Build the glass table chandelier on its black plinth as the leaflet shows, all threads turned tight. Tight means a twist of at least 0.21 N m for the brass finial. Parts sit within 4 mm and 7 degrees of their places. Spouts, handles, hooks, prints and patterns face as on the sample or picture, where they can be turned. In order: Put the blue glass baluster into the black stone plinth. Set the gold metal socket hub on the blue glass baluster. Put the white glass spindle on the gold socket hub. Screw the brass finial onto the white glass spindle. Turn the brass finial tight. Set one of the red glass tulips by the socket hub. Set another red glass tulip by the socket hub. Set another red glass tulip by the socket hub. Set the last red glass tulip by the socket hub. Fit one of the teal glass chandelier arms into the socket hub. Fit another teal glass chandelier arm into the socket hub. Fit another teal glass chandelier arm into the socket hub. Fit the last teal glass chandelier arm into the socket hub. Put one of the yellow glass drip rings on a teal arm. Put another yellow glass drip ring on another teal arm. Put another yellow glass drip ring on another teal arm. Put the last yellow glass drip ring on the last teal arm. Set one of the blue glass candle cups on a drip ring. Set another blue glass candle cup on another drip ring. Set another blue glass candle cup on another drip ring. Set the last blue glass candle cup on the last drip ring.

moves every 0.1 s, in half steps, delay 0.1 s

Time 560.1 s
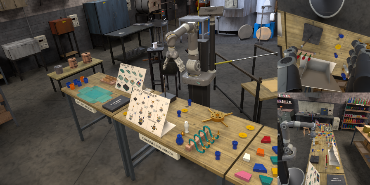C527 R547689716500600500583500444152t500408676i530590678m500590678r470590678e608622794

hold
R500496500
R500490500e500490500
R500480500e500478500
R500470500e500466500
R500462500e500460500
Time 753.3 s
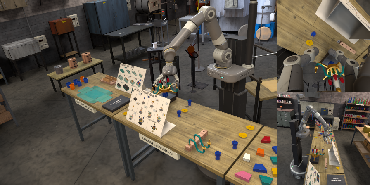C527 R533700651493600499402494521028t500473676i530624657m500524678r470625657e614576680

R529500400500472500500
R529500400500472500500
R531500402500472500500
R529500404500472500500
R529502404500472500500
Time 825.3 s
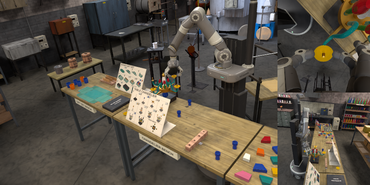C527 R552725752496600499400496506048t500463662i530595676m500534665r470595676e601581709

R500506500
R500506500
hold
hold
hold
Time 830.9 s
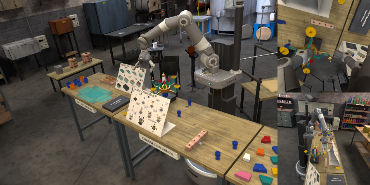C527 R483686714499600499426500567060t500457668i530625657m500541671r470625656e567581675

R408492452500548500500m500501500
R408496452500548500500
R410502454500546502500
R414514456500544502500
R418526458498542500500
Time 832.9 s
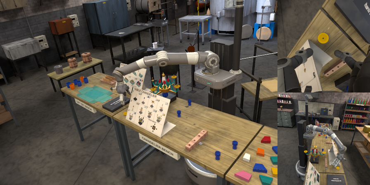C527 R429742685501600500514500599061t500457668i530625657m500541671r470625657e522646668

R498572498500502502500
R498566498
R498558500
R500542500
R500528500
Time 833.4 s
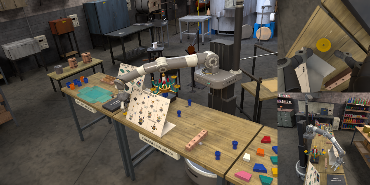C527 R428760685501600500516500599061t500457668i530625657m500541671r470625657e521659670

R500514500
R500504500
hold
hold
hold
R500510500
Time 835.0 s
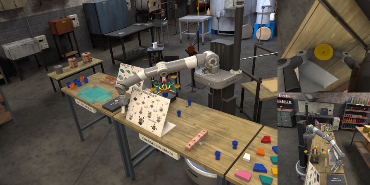C527 R428772685500600499515501599048t500462664i530620661m500534667r470621660e520670673

Rt500509498i500492506r500492506
Rt500509498i500492506m500487496r500492506
Rt500509497i500492505m500487495r500492505
R502504500t500509496i500492505r500492505
R502496500i500492505m500488495r500492505
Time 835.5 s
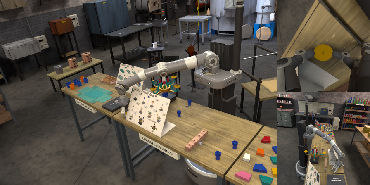C527 R428772685500600500515500599047t500462663i530609669m500533666r470610668e520670673

R502482500i500492505r500492505
R500462500i500492505m500487495r500492505
R500442500i500493503m500487494r500492504
R500422500
R500408500t500509497i500496501r500495502
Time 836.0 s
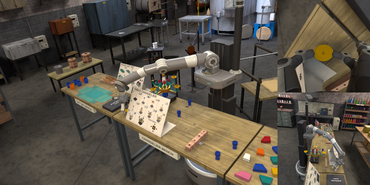C527 R428762685500600499515501599048t500463662i530599674m500534665r470599674e520663670

R500412500i500496502r500496502
R502426500
R502448500
R500468500
R500486500
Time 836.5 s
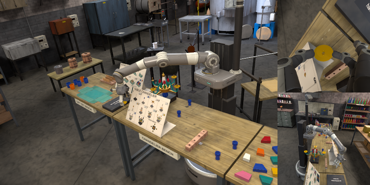C527 R428743685500600500516500599047t500463662i530594676m500534665r470595676e522648668

hold
hold
hold
hold
B497500500
B488500500
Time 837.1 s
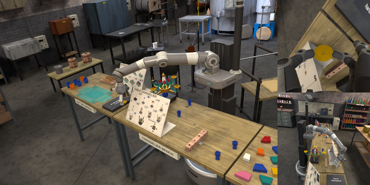C527 R428742685500600500515500599047t500463662i530594677m500534665r470595676e522647668

B481500500
B484500500
hold
hold
hold
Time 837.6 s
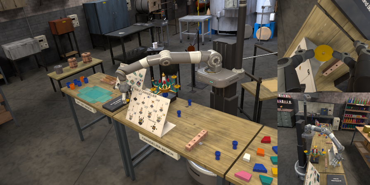C527 R434741689500600499516501599047t500463662i530594677m500534665r470595676e528647671

hold
hold
hold
hold
hold
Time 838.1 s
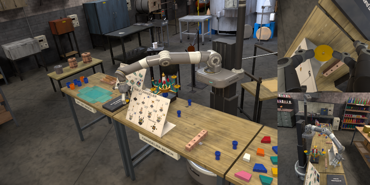C527 R433742688500600500515500599047t500463662i530594677m500534665r470595677e527647671

hold
R500488500
R500474500
R504452502
R506436506
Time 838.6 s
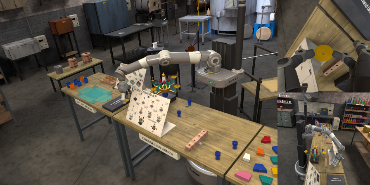C527 R433739688500600500515501599047t500463662i530594677m500534665r470595676e528646671

R513420511
R521410519500502500500
R532410532
R542418544502504498500
R553434553
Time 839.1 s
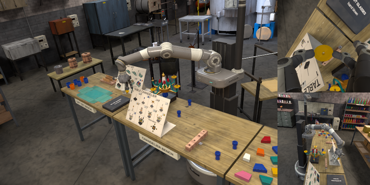C527 R439715694499600500517500599047t500463662i530594677m500534665r470595677e535624670

R559448559500504498500
R567462567500506498500
R572476571502506498500
R572490571502506498500
R572498571
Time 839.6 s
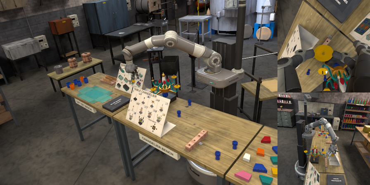C527 R457704712500600500522500598047t500463662i530594677m500534665r470595677e545606673

R572502573502504498500
R572504573502506498500
R569506569500506500500
R567506567500506500500
R567506567502506498500
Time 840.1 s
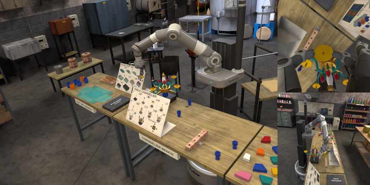C527 R477705732500600501526500596047t500463662i530594677m500534665r470595677e552597679

R565508565502506498500
R563510563
R559512559502504500500
R553514553502506500500
R546518544
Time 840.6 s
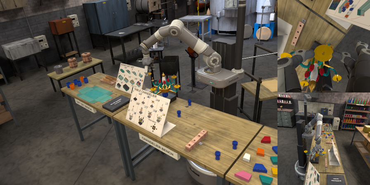C527 R493707748500600501531499595047t500463662i530594677m500534665r470595677e556594684

R527522527
R508520510
R500512500
hold
hold
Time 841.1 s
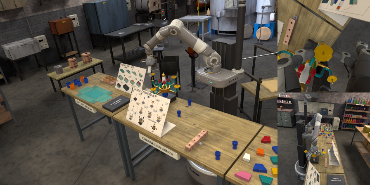C527 R499712754500600502532498595047t500463662i530594677m500534665r470595677e555594688

hold
hold
R498502498
R500504498
R500508498502500502500
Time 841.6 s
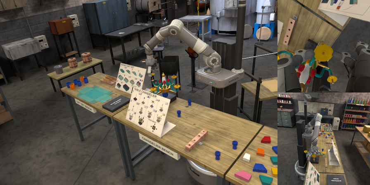C527 R499713754500600502532498595047t500463662i530594677m500534665r470595677e555595688

R500510498
R500508496
R500510498
R500510500
R500510500
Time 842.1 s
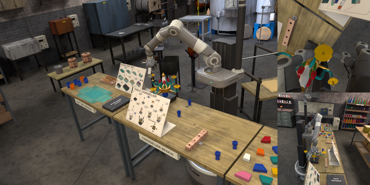C527 R499715754500600503532497595047t500463662i530594677m500534665r470595677e555595687

R500510500
R502510500
R502510500
R500510500
R500510500
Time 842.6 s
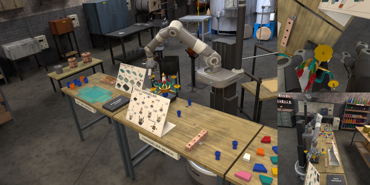C527 R499718754500600503532498595047t500463662i530594677m500534665r470595677e553596688

R500508500
R500508500
R500510500
R500510500
R500510500
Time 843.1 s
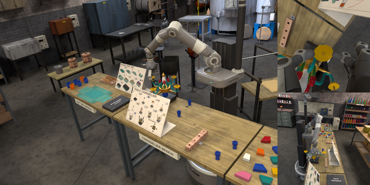C527 R499721754500600503532497595047t500463662i530594677m500534665r470595677e552598688

R500510500
R500510500
R500510500
R500510500
R500508500
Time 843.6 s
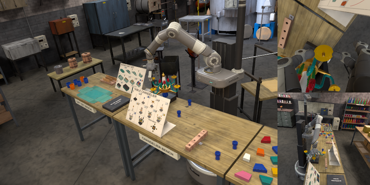C527 R499724754500600503532497595047t500463662i530594677m500534665r470595677e551599689

R500506500
R500504500
R500504500
hold
hold
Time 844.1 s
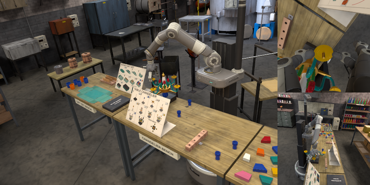C527 R499726754500600503532497595047t500463662i530594677m500534665r470595677e550600689

R500500500
hold
Rt500507498m500490497
Rt500502499m500496499
R500498500t500499501m500501502
R500496500t500498503m500502504
R500496500t500497506m500503506
Rt500497507m500503507
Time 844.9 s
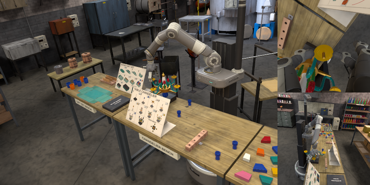C527 R499726754500600503532497595052t500461664i530594677m500536668r470595677e551600689

R500498500t500494508i500515492m500505506r500515492
R500496500t500495505i500520489m500504503r500517491
R500494500i500520488m500503501r500517490
R500490498i500516489m500502500r500516489
R500484498i500512491m500502500r500513490
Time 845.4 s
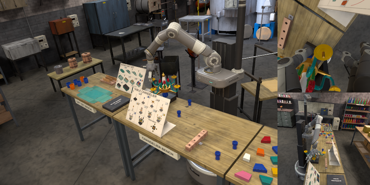C527 R499725754500600503532497595065t500454673i530614666m500542674r470612667e551599688

R502474500i500508493r500510492
R502466502
R500462500i500503497r500504496
R500460500i500503497r500502498
R500466500i500503497
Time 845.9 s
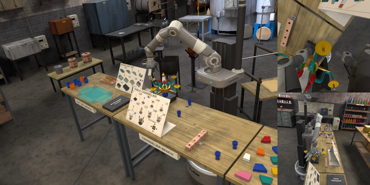C527 R499717754499600503532497595066t500454673i530620661m500543674r470623658e554596687

R500478500i500503497r500503497
R500490500i500503497
Ri500503497
hold
Ri500503497
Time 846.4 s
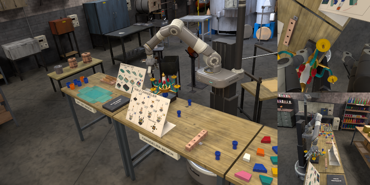C527 R499712754499600503532497595066t500454672i530618663m500543674r470622659e556594687

Ri500507494 B499500500
B492500500
B480500500
Ri500503497 B466500501
B455500501
B447500501
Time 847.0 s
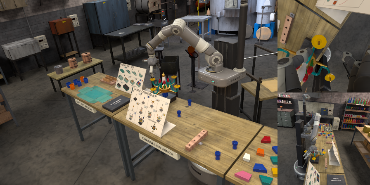C527 R508712759500600503532497595066t500454672i530624657m500543674r470622659e568594694

B443500501
B442500501
B446500501
B454500501
B465500501
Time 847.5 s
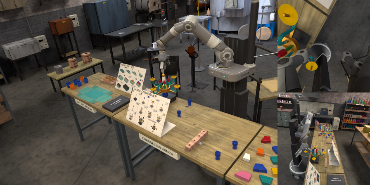C527 R535712775499600503532498595066t500454672i530625657m500543674r470622659e594594709

B477500500
B490500500
hold
hold
hold
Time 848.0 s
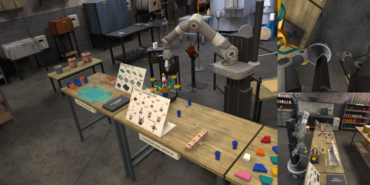C527 R542712779499600503532498595066t500454672i530625657m500544674r470622659e599594712

hold
Rt500499500
Rt500493503m500507503
Rt500478507m500521506
Rt500466506m500536505
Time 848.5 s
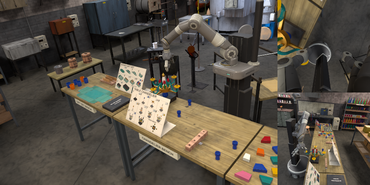C527 R542712779500600503532497595069t500453673i530625657m500545675r470622659e599594712

Rt500465502m500537501
Rt500471497
Rt500484497m500513498
Rt500493498
Rt500497499
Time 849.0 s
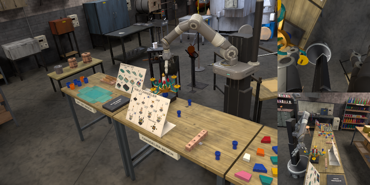C527 R542712779500600503532497595152t500410677i530625657m500589678r470622659e599594712

R500498498t500502499m500496500r500503497
R500490498t500510499m500488500
R504480498500502500500t500511500
R515468487498508500500t500510499m500490499r500503497
R531462474496514500500t500508499m500490499
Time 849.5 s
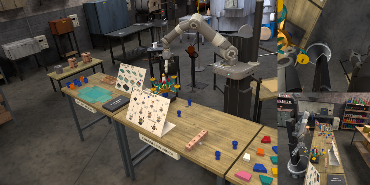C527 R542709778499600503533498594137t500419676i530625657m500579679r470622660e601591711

R550480456494522500500t500507500m500489500
R565504443494530498500t500506500m500488500
R569522437492534496500t500507500m500488500
R569534437492534496500t500507500m500488500
R567540437492534496500t500508500m500488500
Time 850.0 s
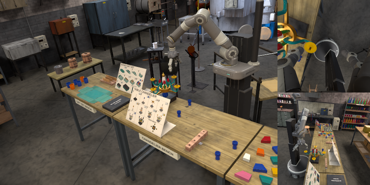C527 R556707766500600498553502584112t500428676i530625657m500563678r470621660e611584705

R563544435492534496500t500508500m500488500
R557544431492534496500t500509500m500488500
R550546425492534494500t500509500m500488500
R542546422492534494500t500510500m500488500
R536546418492534494500t500510500m500489500
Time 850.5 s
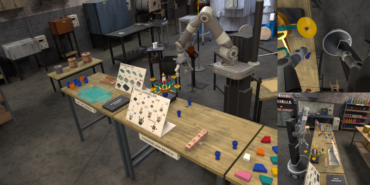C527 R573720746501599490579506561084t500438676i530625657m500546678r470621660e616581699

R528546415492534494500t500510500m500495500
R518544413492534492500t500510500m500496500
R510544411492532492500t500511500
R502544410494532492500t500512500
R500542412494530492500t500503500
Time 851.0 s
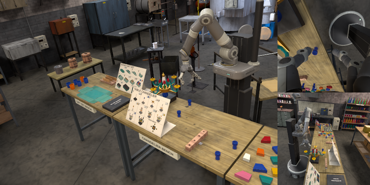C527 R580732722502598482595504532060t500452676i530625657m500536678r470621660e614584690

R498540414492530494500t500503499i500498502m500492499r500503498
R496542418492528494500t500504499i500501500m500499500r500504496
R494542426494526492500t500505499i500499501m500495499r500503497
R493544438494524494500t500511498i500496504m500489497r500497502
R494542456496518496500t500501500i500499500m500501500r500501499
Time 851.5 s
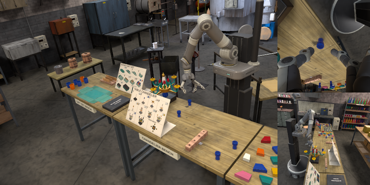C527 R579744699503597476600497503048t500460676i530625657m500532678r470624658e608592677

R495534480498510498500t500501500i500502498m500506501
R496524496t500499501
R498512502
hold
hold
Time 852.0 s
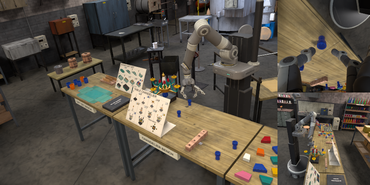C527 R578753693503596474600495494047t500463676i530625657m500534678r470624657e602598674

R496510500
R492522498
R494530498t500505499i500498502m500492498r500498502
R496532500t500502500i500500499m500498500r500501500
R500526500t500507499i500497502m500490498r500498502
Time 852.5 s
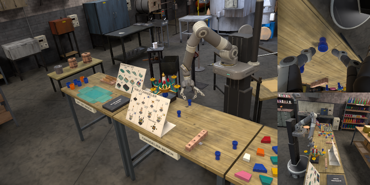C527 R577758693503596474600495494043t500465675i530624658m500531677r470624658e597604673

R500518500t500500501i500501499m500502501r500501499
R500510500
hold
Rt500499500r500504496
Rt500505500m500496501r500503497
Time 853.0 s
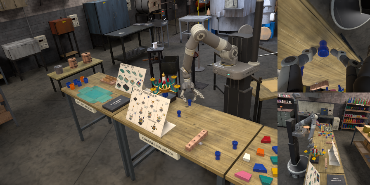C527 R577762693503596474600496494042t500466676i530625657m500532678r470622659e595606673

Rm500490500
Rt500506500m500490500
Rt500506500m500494500
Rt500506500m500499500
Rt500509497i500497503m500486495r500502498
Rt500517493i500493506m500472488r500498501
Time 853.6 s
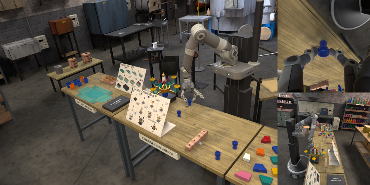C527 R577762693503596474600496494029t500472676i530625657m500524679r470621660e595606673

Rt500520491i500493506m500466484r500494505
Rt500518493i500492506m500470487r500493506
Rt500518493i500492506m500469486r500494504
Rt500519493i500492506m500468486r500495503
Ri500492505m500467486r500496503
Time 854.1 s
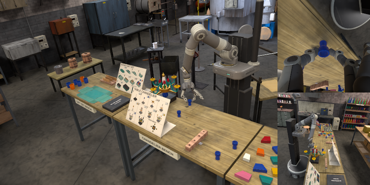C527 R577762693503596474600496494025t500474675i530615665m500523678r470612667e595606673

Ri500492505r500493504
R500498500i500492505
R500490500i500492505m500469486r500497502
R502478498t500518493i500493504r500496502
R507462488
